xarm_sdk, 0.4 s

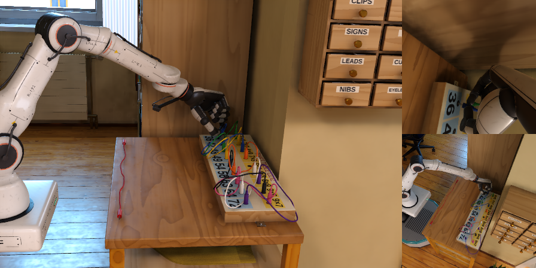R 735 349 837, 56 -38 -73, 56 83 0, 0, tips 25 53 155, 26 79 157, 9 64 89, -14 61 79, -31 60 72. Base. Camera 454 -1249 1438, 12 93 -35, 99 -11 5
arm.set_servo_cartesian([735.0, 349.4, 837.2, 179.8, 42.7, 145.5])
arm.set_gripper_position(0)
arm.move_thumb(24.7, 53.3, 154.5)
arm.move_index(25.9, 79.0, 156.9)
arm.move_middle(9.2, 64.0, 88.9)
arm.move_ring(-14.4, 61.3, 79.0)
arm.move_little(-31.4, 59.7, 71.7)
base.move(0.0, 0.0, 0.0)

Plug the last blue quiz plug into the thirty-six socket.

arm.set_servo_cartesian([724.7, 354.8, 835.0, 179.9, 42.8, 145.5])
arm.move_thumb(26.6, 63.2, 149.6)
arm.move_index(27.9, 69.8, 151.5)
arm.move_middle(9.2, 64.1, 88.8)
arm.move_ring(-14.6, 61.6, 78.7)
arm.move_little(-31.2, 59.6, 71.5)
base.move(-0.1, 0.1, 0.0)
